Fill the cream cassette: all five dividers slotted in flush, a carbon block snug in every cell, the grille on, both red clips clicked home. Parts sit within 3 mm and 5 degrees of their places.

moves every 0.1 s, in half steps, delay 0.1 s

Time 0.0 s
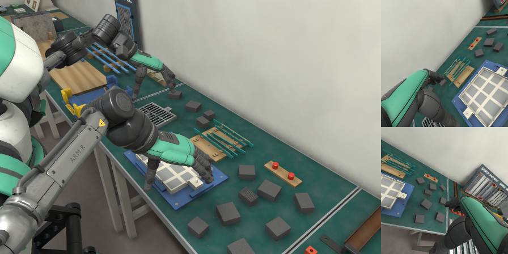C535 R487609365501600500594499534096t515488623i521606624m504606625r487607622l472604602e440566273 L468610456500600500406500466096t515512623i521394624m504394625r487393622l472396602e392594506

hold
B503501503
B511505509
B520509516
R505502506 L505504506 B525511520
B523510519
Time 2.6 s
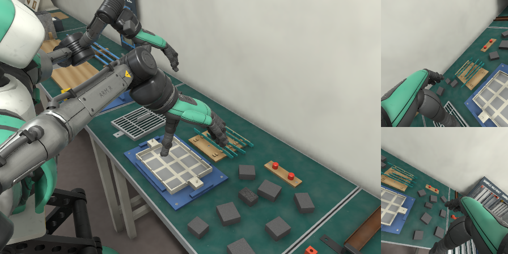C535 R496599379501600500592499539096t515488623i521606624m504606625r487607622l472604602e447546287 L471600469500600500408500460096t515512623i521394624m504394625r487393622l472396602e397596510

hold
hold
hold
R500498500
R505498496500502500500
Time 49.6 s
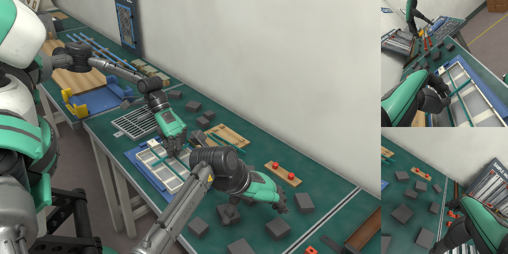C535 R527632362501600500592499540096t515488623i521606624m504606625r487607622l472604602e458587280 L479656438504600495440506580000t515462624i524446625m506448625r490459558l478459553e396603509

hold
L500502500500504500500
L501506498502508501500
L501506498502510501500
L503504500502510501500
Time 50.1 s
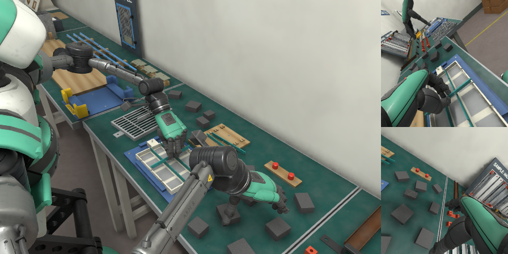C535 R527632362501600500592499540096t515488623i521606624m504606625r487607622l472604602e458587280 L479658438503600495443506582000t515462624i524446625m506448625r490459558l478459553e397603509

L502502501
hold
L500500500
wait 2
L500500500
L498502499503502500500
L498506499
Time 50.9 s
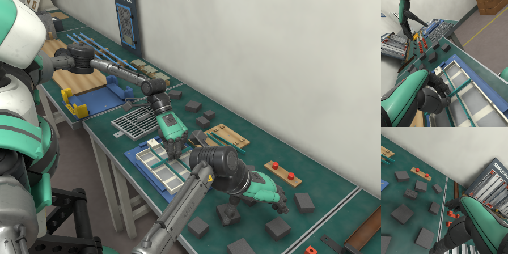C535 R527632362501600500592499540096t515488623i521606624m504606625r487607622l472604602e458587280 L479658438503600496446505584000t515462624i524446625m506448625r490459558l478459553e398604508

L500506500
L500508500t499494498r500499499
L500508500
L500510500
L500508500
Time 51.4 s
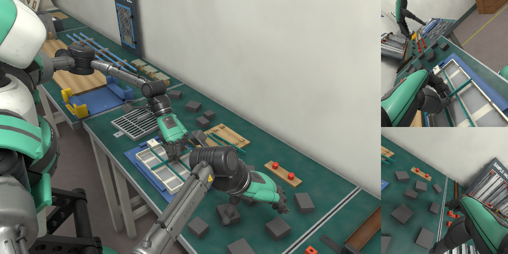C535 R527632362501600500592499540096t515488623i521606624m504606625r487607622l472604602e458587280 L479660438503600497447504584000t515462624i524446625m506448625r490458557l478459553e399604508

L498508499
L498508499
L500508500
hold
hold
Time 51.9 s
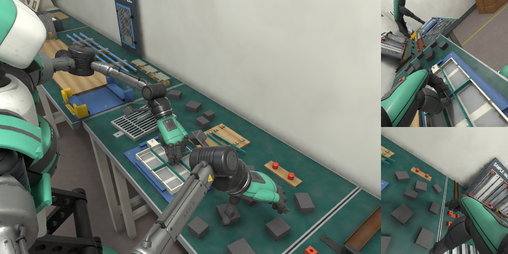C535 R527632362501600500592499540096t515488623i521606624m504606625r487607622l472604602e458587280 L479662438503600497447504584000t515462624i524446625m506448625r490458557l478459553e399605508

hold
Lt500497499i500501499m500502499
Lt500499500i500501500m500501500
Lt500501500i500499500m500499500
Lt500502500i500498500m500498500
Lt500502500i500497500m500497500
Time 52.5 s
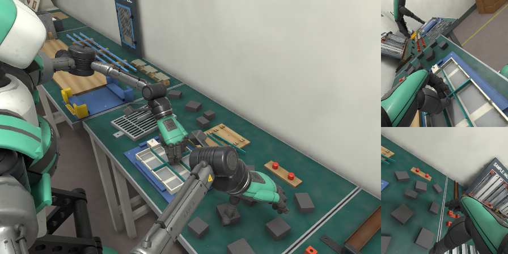C535 R527632362501600500592499540096t515488623i521606624m504606625r487607622l472604602e458587280 L479662438503600497447504584002t515463624i524446625m506447625r490458557l478459553e399605508

L500496500t500503500i500497500m500497500
L500478500t500504500i500495500m500493500r500501502l500501502
L503458502500496500500i500495500r500501504l500501504
L525450513500480500500m500495500l500500503e506474505
L548452525500460500500l500500503
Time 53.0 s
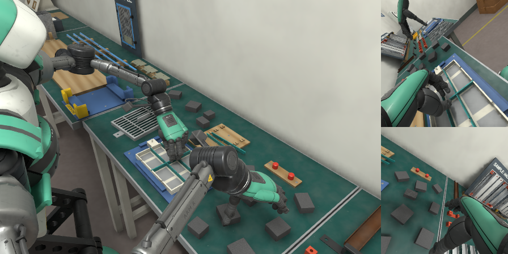C535 R527632362501600500592499540096t515488623i521606624m504606625r487607622l472604602e458587280 L480657438503600497445504583013t515467624i524440625m506440625r490459560l478460555e399604508

L567466534500440500500r500500502
L573482536498428499500r500500502
L571494535498422499500r500500502l501500501
L567498534498420499500r500500502l501500501
L565500533501420498500r500500502
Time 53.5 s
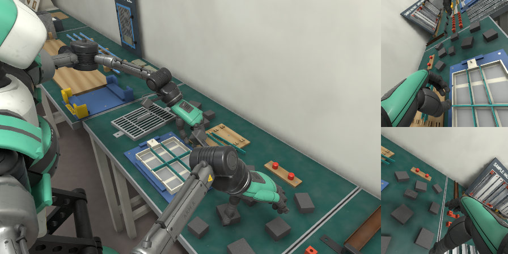C535 R527632362501600500592499540096t515488623i521606624m504606625r487607622l472604602e458587280 L497651447504600498409505541014t515468624i524438625m506439625r490459563l478460558e403600507

L564500532501420498500r500500502l500501501
L564500532501420498500e557506462
L565500533501420498500r500501501e561504458
L565502533502424497500r500501501l501500501e564504450
L564504532501430498500l501500501e564506443
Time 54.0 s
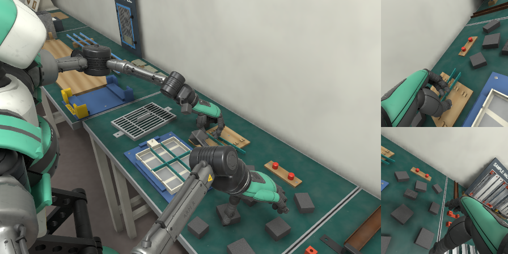C535 R527632362501600500592499540096t515488623i521606624m504606625r487607622l472604602e458587280 L513651455505600501404505473014t515468624i524438625m506439625r490459566l478461559e415602500

L562508530501440498500e558504441
L554514527501450498500
L537526520503466500500
L522532511503480500500
L508524506
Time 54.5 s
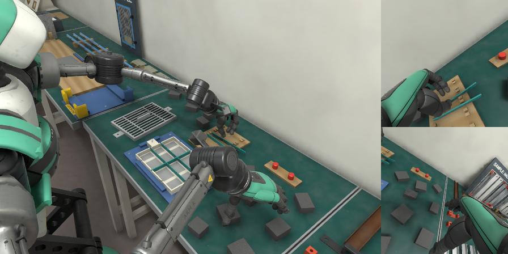C535 R527632361501600500592499540096t515488623i521606624m504606625r487607622l472604602e458587280 L526655462505600504424506436014t515468624i524438625m506439625r490460566l479461560e429603486

L502510501500496500500
hold
L498500499500500500500
hold
Lt500499500
Lt501495499i499502500m500502499r500500498l500500499
Lt500499500i500499500m500501500r500499500l500501500
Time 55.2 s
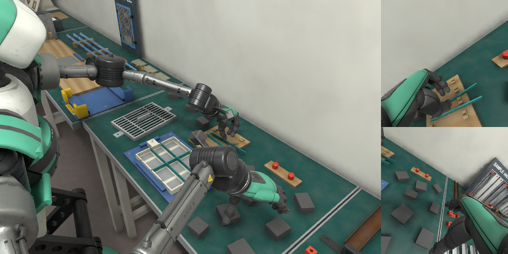C535 R527632362501600500592499540096t515488623i521606624m504606625r487607622l472604602e458587280 L526657462505600504425506434014t515468624i524438625m506439625r490460566l479461560e430605484

Lt500496499i500502500m500502500r500500499l500500499
Lt500501501m500500501r500500501l500500501
Lt500498500i500501500m500501500l501500500
L500506500t500502501l500500501
L503516500
L503524500
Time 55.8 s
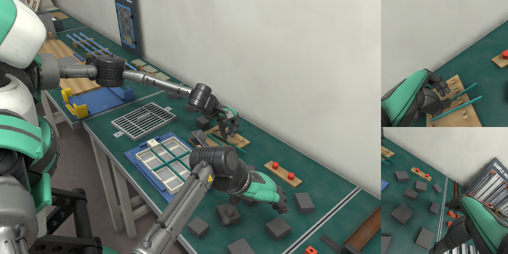C535 R527632361501600500592499540096t515488623i521606624m504606625r487607622l472604602e458587280 L526658462505600504425507434009t515464624i524440625m506440625r490460566l479461560e430605484

L503520500
L502514501m500499500
L500510500501500498500
L499508502
L500506500
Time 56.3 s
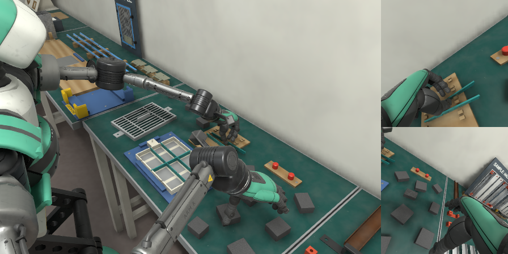C535 R527632362501600500592499540096t515488623i521606624m504606625r487607622l472604602e458587280 L527662462505600505425507434011t515466625i524440625m506440625r490460566l478461560e430607483

L500504500
hold
hold
Lt500494500i500504500m500504500
hold
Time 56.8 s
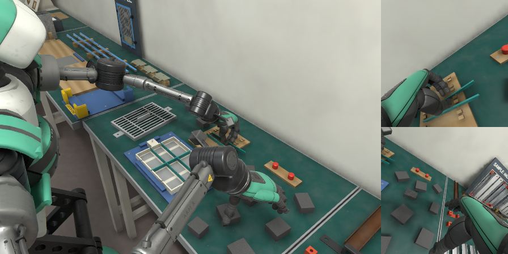C535 R527632362501600500592499540096t515488623i521606624m504606625r487607622l472604602e458587280 L527663462505600505425507434011t515466625i524440625m506440625r490460566l478461560e430607483

Lt500494500m500505500
Lt500494500i500505500m500505500
Li500505500m500505500
Lt500498499i500502500m500501500
Lt501493497i499501499m500502498r500500499l501500499
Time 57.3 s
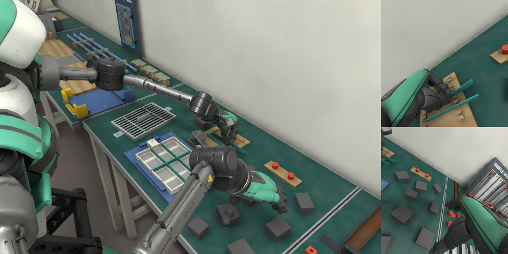C535 R527632361501600500592499540096t515488623i521606624m504606625r487607622l472604602e458587280 L527663462505600505425507434000t515460626i524445626m506445626r490460566l478461560e430607483

Lt501490496i499502499m500502498r500500497l501500497
L500492500i499502499m500503498
L499472502i499504498m500504498r500500497
L490452493500508500500r500500497l501500497
L475442480500522500500e482474534
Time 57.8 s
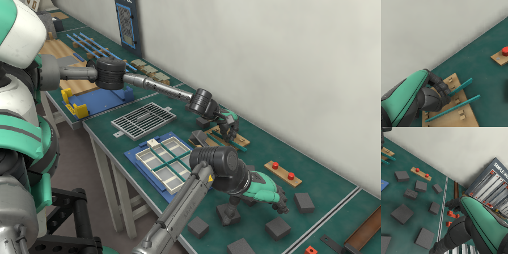C535 R527632362500600500592500540096t515488623i521606624m504606625r487607622l472604602e458587280 L527660462505600505425507434000t515459624i524444625m507445625r490460563l479461557e430607483

L460448463500540500500e467476548
L444464452500560500500r500500497l500500498e453484557
L437482444500574500500e445492559
L437494444499578502500
L440498446499580502500r500499499l500499499
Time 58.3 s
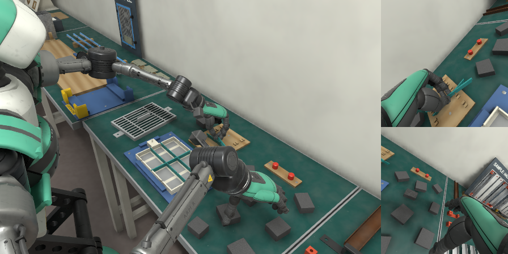C535 R527632362500600500592500540096t515488623i521606624m504606625r487607622l472604602e458587280 L515651451507600502404508474000t515459624i523444625m507445625r490460559l479461554e421602495

L442500448499580502500
L443500449499580502500
L443500449499580502500r500499499l500499499e472488522
L443502449500578500500e479488515
L445504450498572499500e487494508
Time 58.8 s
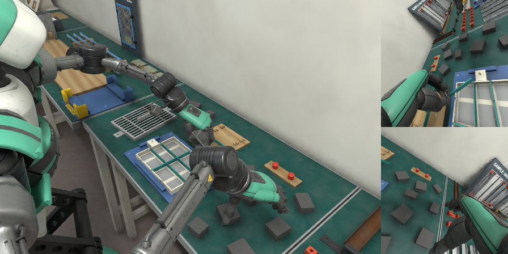C535 R527632362501600500592499540096t515488623i521606624m504606625r487607622l472604602e458587280 L501651438506600498409506541000t515459624i523444625m507445625r490459558l479459552e411601503

L447510451497562500500r499499499
L452516457499552502500
L463522466499540502500
L478528479499526502500
L490526490499514502500
